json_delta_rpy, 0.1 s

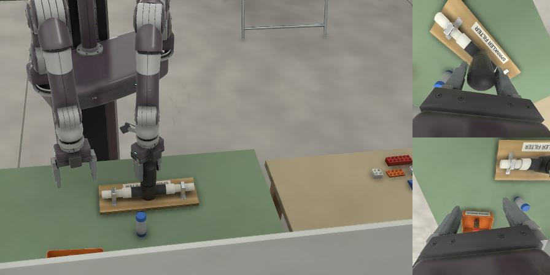R 363 -276 192, 5 -1 -100, 26 96 0, 92. L 387 -47 123, -1 0 -100, -15 99 0, 63. Base. Camera 1490 -720 1353, -59 48 -64, 59 80 6

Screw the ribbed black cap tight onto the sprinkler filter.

{"left": {"rotation": {"roll": 0.0, "pitch": 0.0, "yaw": 11.9}}}
